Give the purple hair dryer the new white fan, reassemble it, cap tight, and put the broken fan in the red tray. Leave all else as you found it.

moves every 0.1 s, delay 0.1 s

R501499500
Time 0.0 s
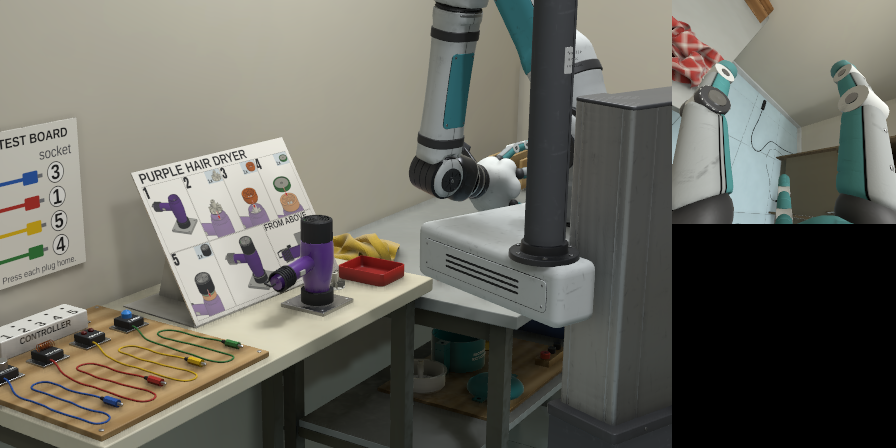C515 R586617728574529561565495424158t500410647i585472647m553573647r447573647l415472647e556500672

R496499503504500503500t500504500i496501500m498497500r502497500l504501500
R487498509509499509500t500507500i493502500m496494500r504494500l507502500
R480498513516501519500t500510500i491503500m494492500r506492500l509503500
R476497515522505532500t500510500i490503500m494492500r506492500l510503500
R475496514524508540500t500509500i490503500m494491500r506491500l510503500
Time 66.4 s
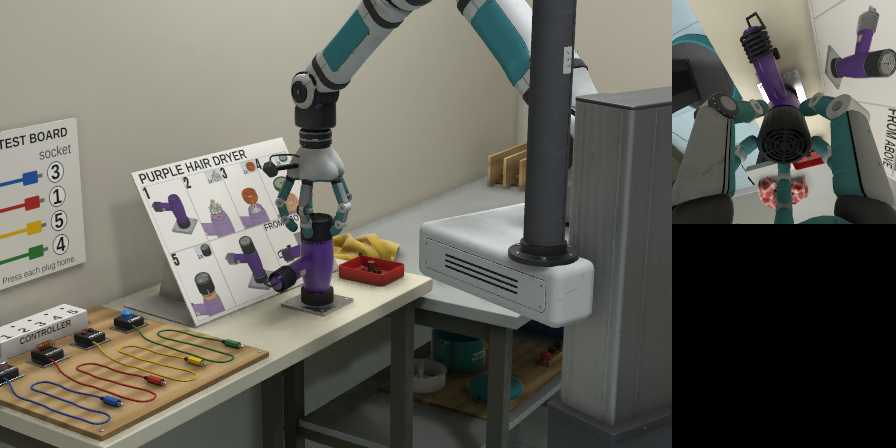C515 R490635744500600500514500599068t500458646i540487646m525534646r476534646l460487646e546512683

R501499500500449500500
R501499500500449500500
R501499500500449500500
R502499500500449500500
R502499499500449500500
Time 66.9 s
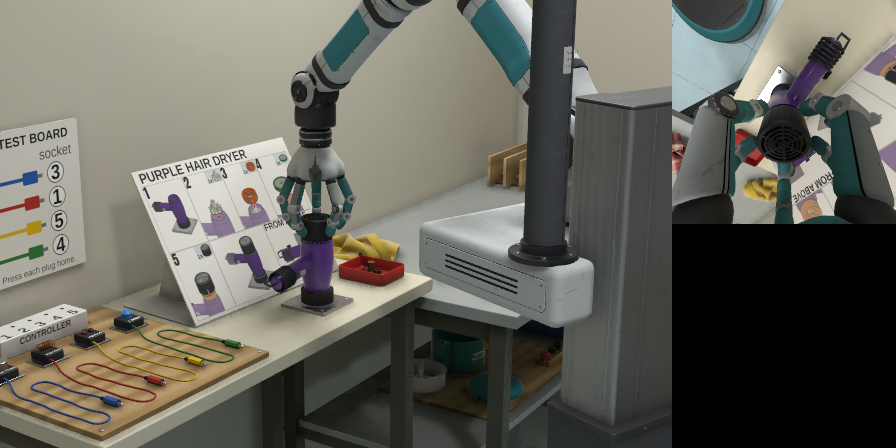C515 R490635744500600500426500567068t500458646i540487646m525534646r476534646l460487646e546512683

R501499499500449500500
R501499500500449500500t500501500i499500500m499499500r500499500l501501500
R502499500500449500500t500504500i496501500m498496500r502497500l504502500
R502499500500452500500
R501498500500470500500t500504500m498496500r502497500l504501500
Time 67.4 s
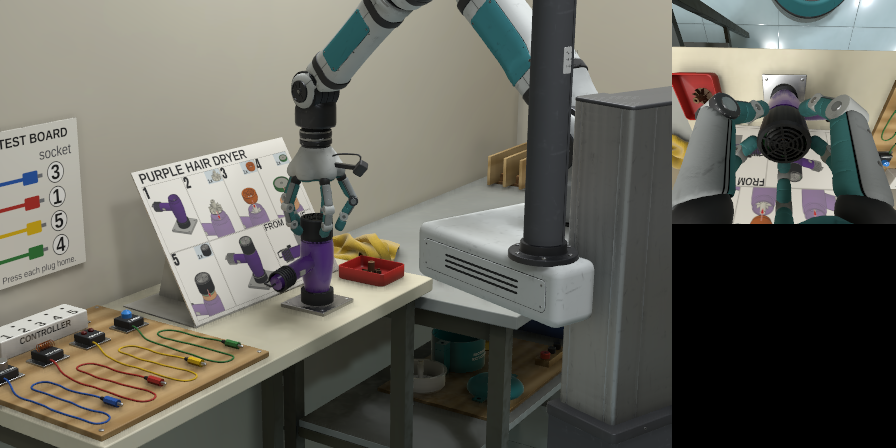C515 R490635744500600500401500487064t500460646i538487646m524533646r476533646l462488646e546512683

Rt500504500i496501500m497497500r502497500l504501500
R501499499r502497501
R502499499500504501500t500505499i492503498m495493498r505494498l508502498
R502499499500522501500t500512496i482506493m489484493r511485493l519506493
R502500500500541500500t500517493i476508489m485479488r515479488l525508488
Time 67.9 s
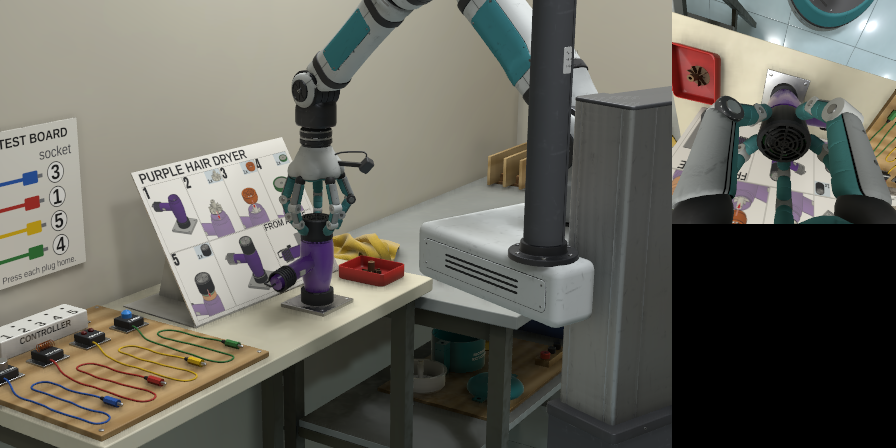C515 R490635744500600500401500484055t500465646i533489646m521528646r479529646l466489646e546512683

R501499500500549500500t500515494i480507491m487482490r513482490l522507490
R501499500500551500500t500511495i483506493m489485492r510485493l518506492
R502499499500552500500t500511496i485505494m490487493r509486494l517506493
R502499499500552501500t500510496r508487494l516505493
R502499500500551501500m490487494r509486494
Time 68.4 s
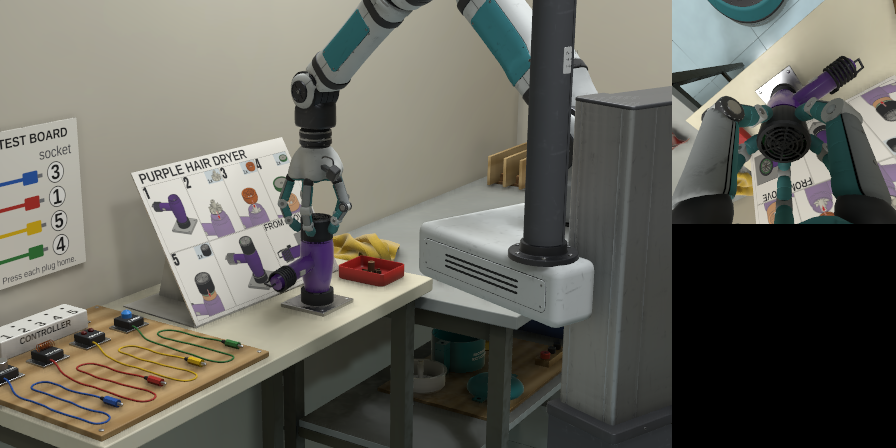C515 R490635744500600500423500564054t500465646i533489646m521528646r480529646l467489646e546512683

R502499500500551500500
R501499499500551500500m489486493l517506493
R501499499500551501500
R502499500500551501500
R502499500500551500500
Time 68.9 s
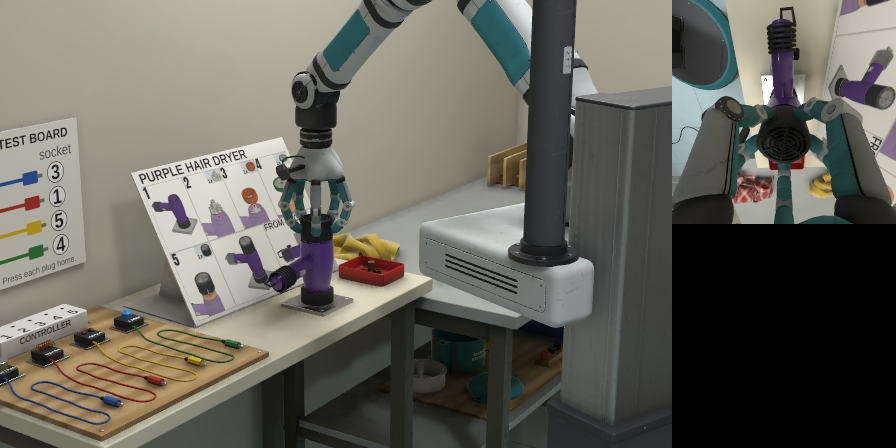C515 R490635744500600500519500598054t500465646i533489646m521528646r480529646l467489646e546512683

R501499500500552500500
R501499499500552500500t500511496i484506494r509485493
R502499499500551501500
R502499500500551501500
R501499500500551500500
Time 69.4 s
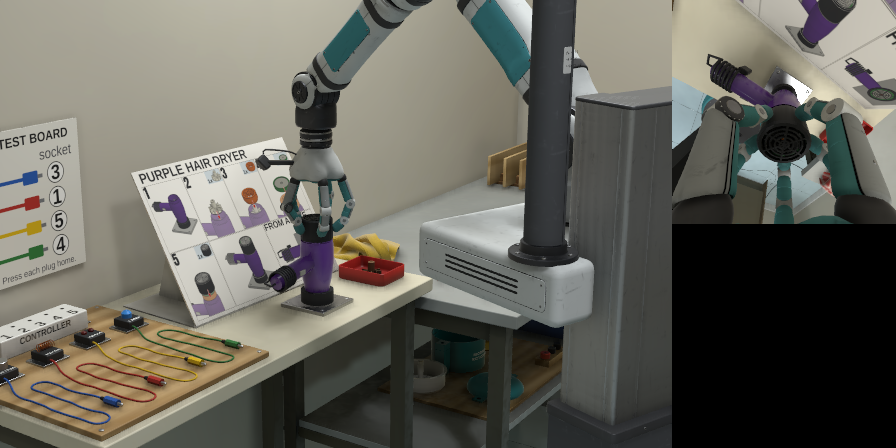C515 R490635744500600500588500548054t500465646i533489646m521528646r480528646l467489646e546512683

R501499500500551500500
R501499499500551500500t500508498i489504496m492490496r506489496l512504496
R501499499500551500500t500502499i497501499m498497499r502497499l504501499
R501499500500548500500t500499500i501500500m501500500r500501500l499500500
R502499500500530501500
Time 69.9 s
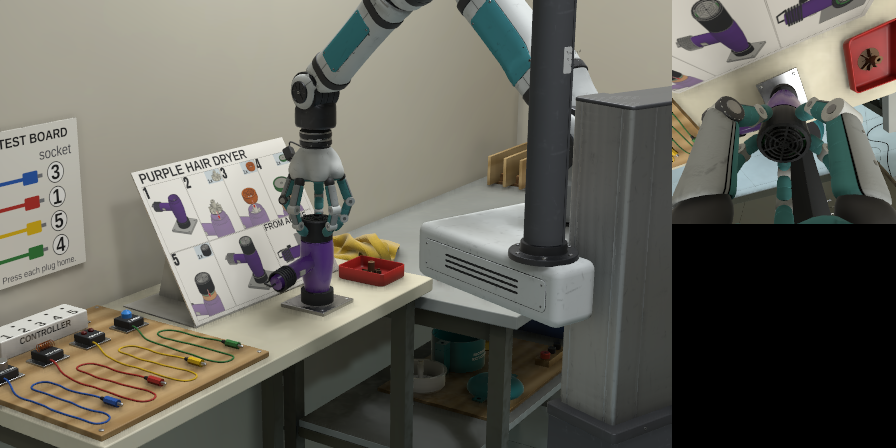C515 R490635744500600500585500447056t500464646i534489646m521529646r479530646l466489646e545512683

Rt500499500m500501500r499500500
R501499500500501500500t500499500i501500500m500501500r499500500l499500500
Rt500497500i503499500m501503500r498502500l497499500
R501499499500500500500t500497500i504499500m502503500r498503500l497498500
R502499499i503499500l498499500
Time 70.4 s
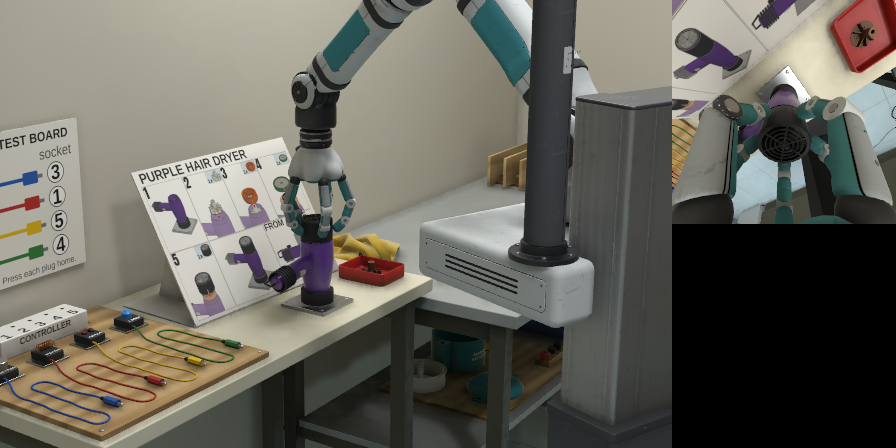C515 R490635744500600500580500440062t500461646i537488646m523531646r477532646l463488646e545512683

R502499500500496500500t500498500i502499500m502502500r498502500l498499500
R502499500500478500500i502499500l498500500
R501499500500459500500t500498500m501501500
R501499499500449500500m501501500
R502499499500447500500
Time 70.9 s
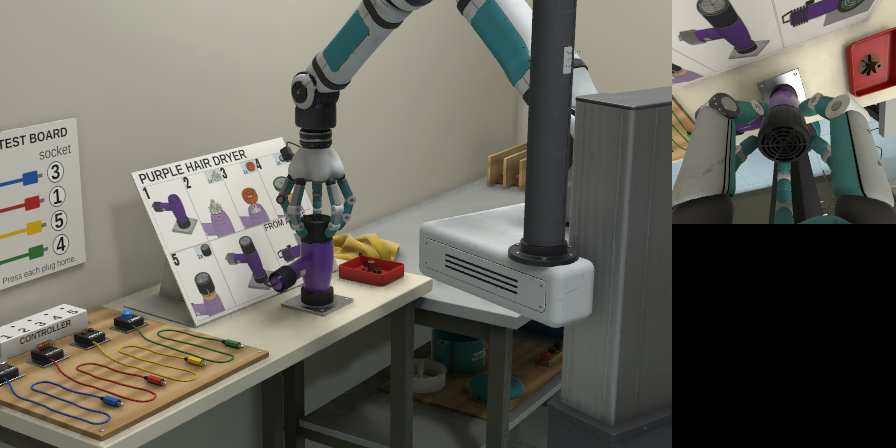C515 R490635744500600500599500488067t500458646i540487646m525533646r476534646l460487646e545512683

R502499500500448500500
R501499500500448501500
R501499500500447501500
R502499500500447500500
R502499500500448500500
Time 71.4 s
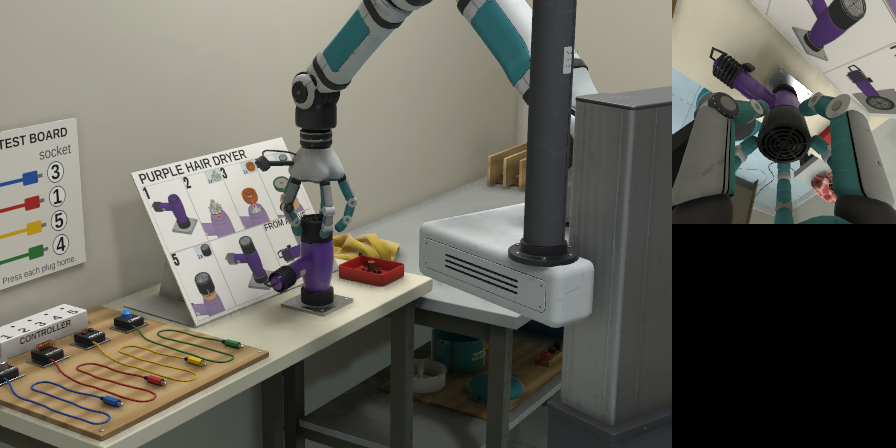C515 R490635744500600500571500571068t500458646i540487646m525534646r475534646l460487646e546512683

R501499499500448500500
R501499499500448500500
R501499500500447500500
R502499500500447500500
R502499500500448500500
